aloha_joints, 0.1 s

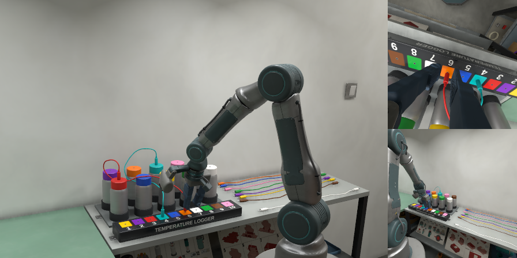R joints -11 10 129 -17 26 39, 483 59 87, 30 -7 -95, 24 97 0, 25. Torso joints 18. Base. Camera -544 979 691, 72 -66 -22, -67 -74 3
[-0.200, 0.166, 2.247, -0.296, 0.462, 0.685, 0.28, 0.018, 0.000, 0.000, 0.000]

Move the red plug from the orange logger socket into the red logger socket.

[-0.195, 0.188, 2.245, -0.313, 0.442, 0.700, 0.28, 0.018, 0.000, 0.000, 0.000]
